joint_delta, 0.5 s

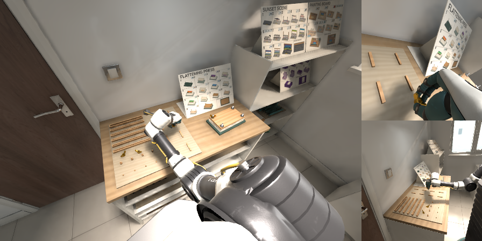R joints 20 5 80 -34 -80 66, 518 -379 76, 7 -10 -99, 39 -91 12, 6, tips 16 34 124, 24 56 125, 5 55 125, -10 42 56, -22 42 51. Torso joints 424. Base. Head -40 46. Camera 55 -55 707, 53 -44 -72, -64 -77 0

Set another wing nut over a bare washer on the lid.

R311716691658572475494t499518493i498490496m500492495r500502499l501499501 B500500500
